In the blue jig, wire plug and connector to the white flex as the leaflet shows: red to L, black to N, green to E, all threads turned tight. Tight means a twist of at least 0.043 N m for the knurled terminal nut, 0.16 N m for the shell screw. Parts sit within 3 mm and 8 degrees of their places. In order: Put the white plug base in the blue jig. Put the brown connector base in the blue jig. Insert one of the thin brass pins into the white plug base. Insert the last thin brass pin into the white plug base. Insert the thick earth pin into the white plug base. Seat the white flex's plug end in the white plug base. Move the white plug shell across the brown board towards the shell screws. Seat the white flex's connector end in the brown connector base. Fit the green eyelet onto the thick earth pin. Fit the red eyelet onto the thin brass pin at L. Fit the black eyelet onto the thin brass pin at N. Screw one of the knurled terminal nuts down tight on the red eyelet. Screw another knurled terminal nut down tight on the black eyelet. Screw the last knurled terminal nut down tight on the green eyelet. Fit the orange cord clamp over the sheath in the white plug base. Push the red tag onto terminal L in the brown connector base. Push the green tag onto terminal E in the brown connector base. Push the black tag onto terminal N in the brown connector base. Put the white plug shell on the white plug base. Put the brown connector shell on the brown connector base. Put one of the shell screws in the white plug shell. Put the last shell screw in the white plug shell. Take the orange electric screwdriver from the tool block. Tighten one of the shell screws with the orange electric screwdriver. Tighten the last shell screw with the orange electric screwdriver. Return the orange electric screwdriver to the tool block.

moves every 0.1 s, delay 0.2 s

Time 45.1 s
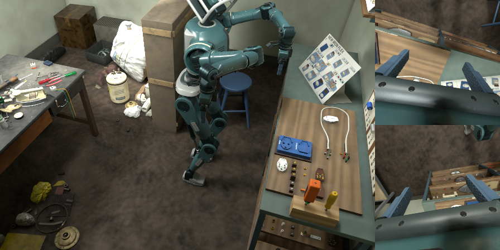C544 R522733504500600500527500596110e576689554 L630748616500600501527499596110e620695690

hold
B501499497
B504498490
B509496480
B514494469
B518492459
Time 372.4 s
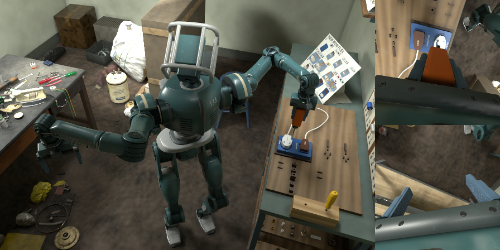C544 R384733428500600500594500535110e456689414 L632753518500600500406500533042e606710588

L500507500
L500506500
hold
L500500500
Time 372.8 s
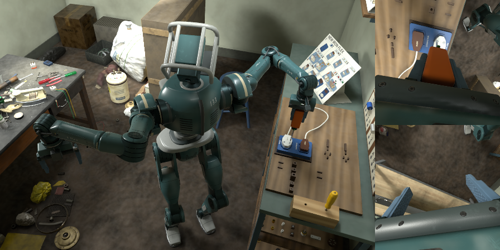C544 R384733428500600500594500535110e456689414 L632757518500600499406500533042e605710588

hold
hold
L500500500
L500502500
L500503500
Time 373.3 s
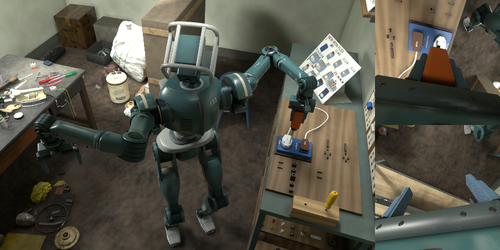C544 R384733428500600500594500535110e456689414 L632758518500600499406500533042e605710588

L499504500
L500504500
L500505500
hold
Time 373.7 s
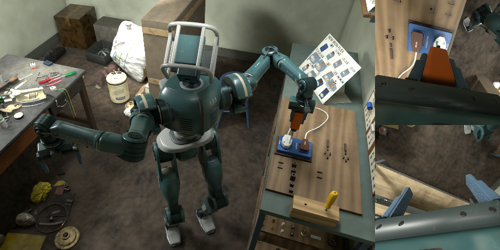C544 R383733428501600500594500535110e456689414 L631759518500600499406500533042e605709588

L500504500
hold
hold
L501503500
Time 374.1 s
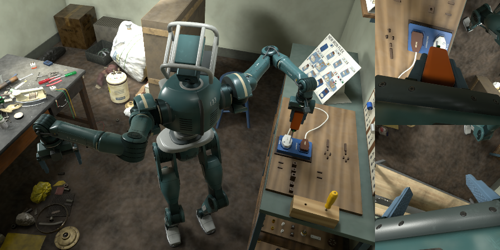C544 R383733428501600500594500535110e456689414 L631759518500600499406500533042e605709588

hold
hold
L500504500
hold
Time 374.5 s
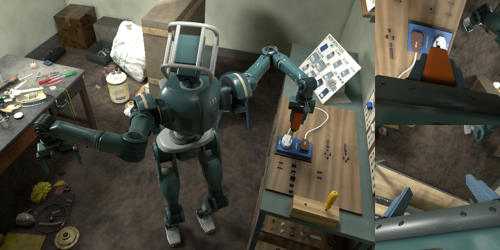C544 R383733428500600500594500535110e456689414 L632759518500600499406500533042e605709588

L500503500
hold
hold
L500504500
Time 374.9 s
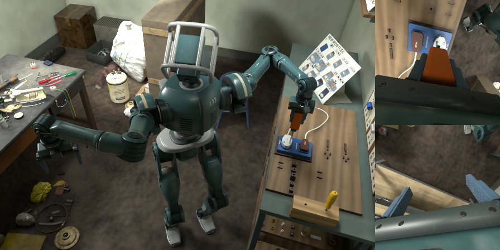C544 R383733428500600500594500535110e456689414 L632759518500600499406500533042e605709588

hold
hold
L501503500
hold
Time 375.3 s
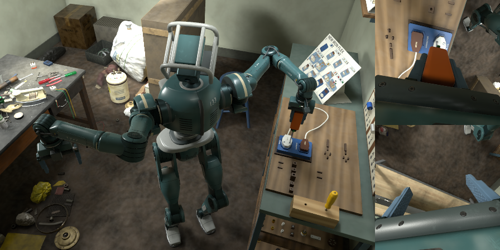C544 R383733428500600500594500535110e456689414 L631759518500600499406500533042e605709588

hold
L500504500
hold
hold
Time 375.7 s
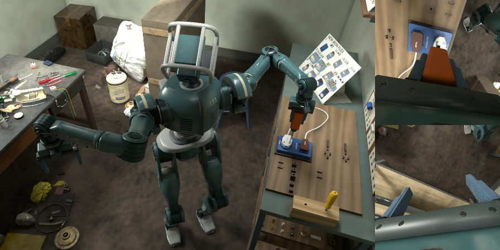C544 R383733428500600500594500535110e456689414 L632759518500600499406500533042e605709588

hold
hold
L500503500
hold
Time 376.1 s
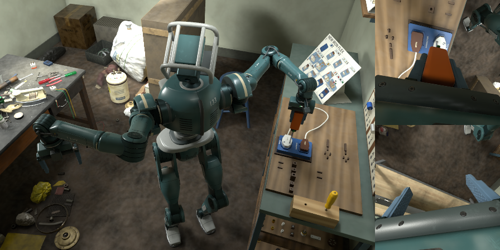C544 R383733428500600500594500535110e456689414 L632759518500600499406500533042e605709588

hold
hold
L500504500
hold
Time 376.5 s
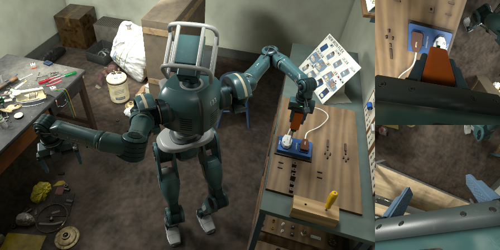C544 R383733428500600500594500535110e456689414 L631759518500600499406500533042e605709588

hold
L501503500
hold
hold
